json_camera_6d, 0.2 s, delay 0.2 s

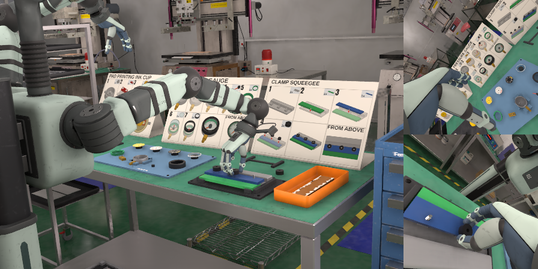R 102 109 1427, 6 97 23, -89 16 -43, 22, tips 13 21 105, 20 55 106, 6 57 106, -9 34 52. L -283 -288 1585, 6 97 24, -64 22 -74, 81, tips 13 10 103, 18 -89 104, 3 -89 105, -11 -90 102. Base. Camera 1298, -6 -97 -24
{"right": {"position": [0.102, 0.109, 1.427], "rotation": [0.451, 0.181, -0.874, -0.891, 0.158, -0.426], "gripper": 0.022, "thumb": [0.013, 0.021, 0.105], "index": [0.020, 0.055, 0.106], "middle": [0.006, 0.057, 0.106], "ring": [-0.009, 0.034, 0.052]}, "left": {"position": [-0.283, -0.288, 1.585], "rotation": [0.768, 0.108, -0.631, -0.638, 0.219, -0.738], "gripper": 0.081, "thumb": [0.013, 0.010, 0.103], "index": [0.018, -0.089, 0.104], "middle": [0.003, -0.089, 0.105], "ring": [-0.011, -0.090, 0.102]}, "base": [0.000, 0.000, 0.000]}

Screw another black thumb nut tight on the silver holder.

{"right": {"position": [0.104, 0.109, 1.428], "rotation": [0.692, 0.125, -0.711, -0.719, 0.210, -0.663], "gripper": 0.033, "thumb": [0.013, 0.015, 0.105], "index": [0.020, 0.062, 0.106], "middle": [0.006, 0.064, 0.106], "ring": [-0.009, 0.034, 0.052]}, "left": {"position": [-0.283, -0.288, 1.585], "rotation": [0.768, 0.107, -0.632, -0.638, 0.220, -0.738], "gripper": 0.081, "thumb": [0.013, 0.010, 0.103], "index": [0.018, -0.089, 0.104], "middle": [0.003, -0.089, 0.105], "ring": [-0.011, -0.090, 0.102]}, "base": [0.000, 0.000, 0.000]}
